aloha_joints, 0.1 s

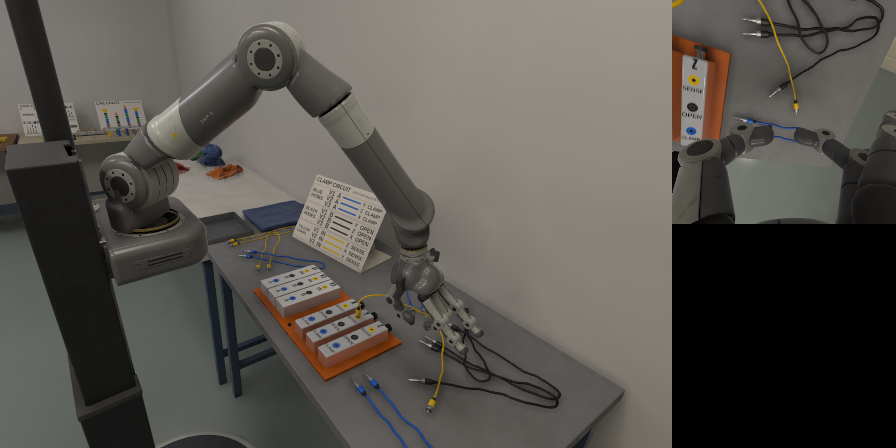R joints 49 45 9 98 -26 33 43, 509 -426 1053, 10 -15 -98, 17 -97 16, 24, tips 0 -25 158, 30 125 157, 0 22 160, -30 119 162. Torso joints 984. Base. Camera -81 -865 1619, 56 72 -41, 80 -60 3
[0.853, 0.793, 0.149, 1.705, -0.461, 0.574, 0.759, 0.16, 0.000, -0.025, 0.158, 0.030, 0.125, 0.157, 0.000, 0.022, 0.160, -0.030, 0.119, 0.162, 0.984, 0.000, 0.000, 0.000]

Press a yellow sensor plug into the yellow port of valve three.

[0.916, 0.955, 0.167, 1.503, -0.507, 0.721, 0.557, 0.15, 0.000, -0.025, 0.158, 0.030, 0.125, 0.157, 0.000, 0.023, 0.160, -0.030, 0.123, 0.158, 0.984, 0.000, 0.000, 0.000]
